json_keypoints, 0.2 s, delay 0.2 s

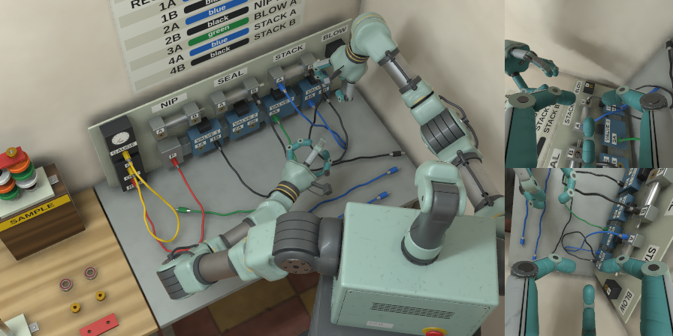R 584 172 342, 10 26 -96, 90 38 20, 41, tips 0 -29 133, 25 14 133, -25 14 133. L 468 191 237, 91 -42 6, -26 -66 -71, 42, tips 0 29 132, 25 -15 133, -25 -14 132. Base. Camera -520 226 1761, 50 7 -86, 13 -99 -1
{"right": {"points": [572.4, 140.3, 456.7, 556.4, 160.0, 335.5, 611.9, 183.4, 347.6], "thumb": [0.0, -28.9, 133.0], "index": [24.7, 14.3, 133.1], "middle": [-24.9, 14.3, 132.6]}, "left": {"points": [359.1, 241.1, 229.3, 459.8, 170.3, 214.7, 475.7, 210.9, 258.4], "thumb": [0.0, 28.8, 132.5], "index": [25.3, -14.5, 132.6], "middle": [-24.8, -14.2, 132.3]}, "base": [0.0, 0.0, 0.000]}

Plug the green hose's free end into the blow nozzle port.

{"right": {"points": [572.0, 140.1, 457.0, 556.0, 159.7, 335.7, 611.6, 183.2, 347.8], "thumb": [0.0, -29.3, 133.1], "index": [24.6, 14.1, 133.1], "middle": [-25.1, 14.6, 132.7]}, "left": {"points": [359.9, 242.8, 231.3, 458.1, 168.9, 215.4, 475.8, 209.0, 259.3], "index": [26.1, -15.2, 132.0], "middle": [-24.6, -14.2, 132.4]}, "base": [0.1, 0.1, 0.000]}
